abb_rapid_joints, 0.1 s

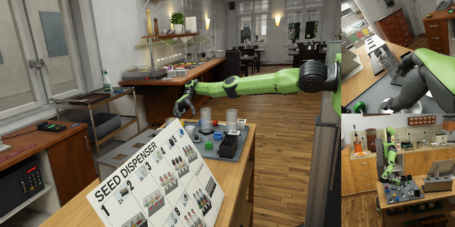R joints 152 105 21 -113 -37, 95 -717 125, 58 59 -55, 69 -72 -3, 61, tips 15 8 124, 24 85 125, 7 85 125, -10 40 65. Torso joints 657. Base. Camera 1171 -203 519, -83 -47 -30, -47 88 -8
MoveAbsJ [151.7,105.4,20.8,-113.2,-36.9], vmax, fine, tool0;
g_MoveTo 61.3;
Set_thumb [14.6,8.3,124.4];
Set_index [23.7,84.5,125.1];
Set_middle [6.9,84.6,125.2];
Set_ring [-9.8,39.8,65.5];
Set_torso [656.9];
Set_base [0.0,0.0,0.0];

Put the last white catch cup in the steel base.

MoveAbsJ [151.9,106.0,17.8,-113.7,-37.5], vmax, fine, tool0;
g_MoveTo 61.7;
Set_thumb [14.7,8.4,124.4];
Set_index [23.7,84.7,125.1];
Set_middle [6.8,84.8,125.3];
Set_ring [-9.8,39.8,65.6];
Set_base [-0.1,0.0,0.0];
